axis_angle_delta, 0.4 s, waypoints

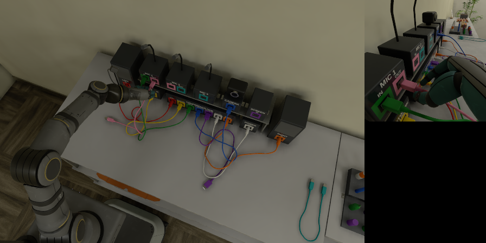R 612 -22 144, 71 -1 -71, -1 -100 0, 7, tips 13 26 104, 13 54 105, 5 37 62. Base. Camera 165 -349 1000, 39 17 -91, 37 -93 -1

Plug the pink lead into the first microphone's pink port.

position: 0.0 0.0 0.0; gripper: 0.0; thumb: -0.1 0.6 0.0; index: 0.0 -0.6 0.0; middle: 0.0 0.0 -0.1
base: 0.0 0.0 0.0
